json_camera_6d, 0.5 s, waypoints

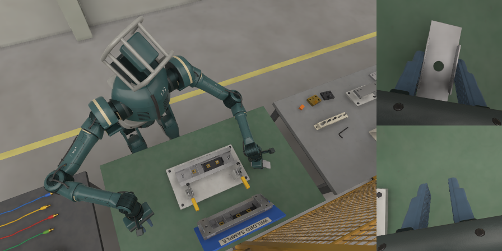R -178 434 952, 23 72 66, -79 54 -31, 25. L 411 215 1248, 47 45 76, -11 88 -46, 39. Base. Camera 2067, 3 -46 -89
{"right": {"position": [-0.178, 0.434, 0.952], "rotation": [0.576, 0.447, -0.684, -0.785, 0.535, -0.311], "gripper": 0.025}, "left": {"position": [0.411, 0.215, 1.248], "rotation": [0.876, -0.128, -0.465, -0.112, 0.883, -0.455], "gripper": 0.039}, "base": [0.000, 0.000, 0.000]}

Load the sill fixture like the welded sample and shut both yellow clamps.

{"right": {"position": [-0.178, 0.434, 0.952], "rotation": [0.576, 0.447, -0.684, -0.785, 0.535, -0.312], "gripper": 0.025}, "left": {"position": [0.318, 0.167, 1.209], "rotation": [0.688, 0.271, -0.673, -0.629, 0.686, -0.367], "gripper": 0.029}, "base": [0.000, 0.000, 0.000]}
